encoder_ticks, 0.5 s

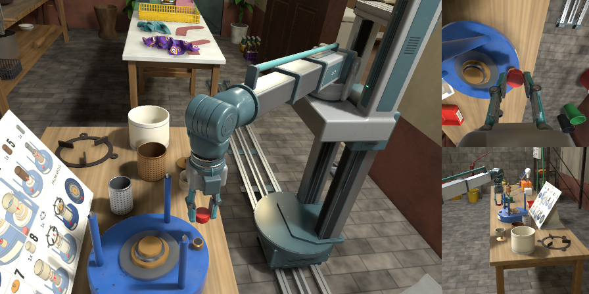R joints -46 96 177 200 0 -97 -50, 623 601 145, 0 -1 -100, -99 -11 0, 32. Torso joints 593. Camera 723 1082 637, -21 -81 -55, -98 18 10
1520,3142,177,200,2045,948,1480,32,593

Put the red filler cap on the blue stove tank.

1516,3121,183,206,2048,975,1502,22,593
